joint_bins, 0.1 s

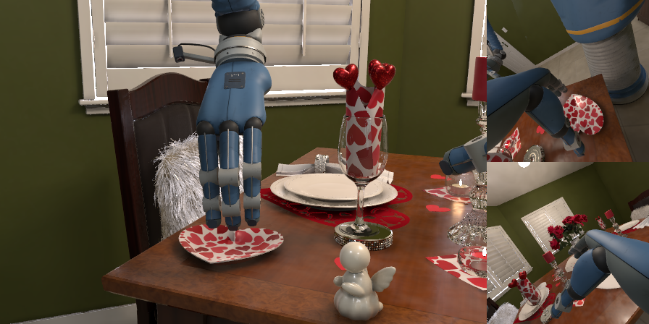R joints 108 43 26 97 95 -48 -110, 750 -175 255, 15 94 -30, 96 -6 28, 154, tips 26 -17 196, 37 167 199, 7 168 200, -22 168 194. L joints 121 -12 -19 100 -117 64 10, 553 234 96, 7 2 -100, 43 90 5, 154, tips 26 17 196, 37 -167 198, 7 -168 200, -22 -169 194. Torso joints 290. Camera 276 -578 343, 34 91 -22, 94 -35 0

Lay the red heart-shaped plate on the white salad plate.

128 128 128 128 128 128 128 255 128 128 128 128 128 128 128 128 128 128 128 128 122 131 132 119 119 131 133 255 128 128 128 128 128 128 128 128 128 128 128 128 128
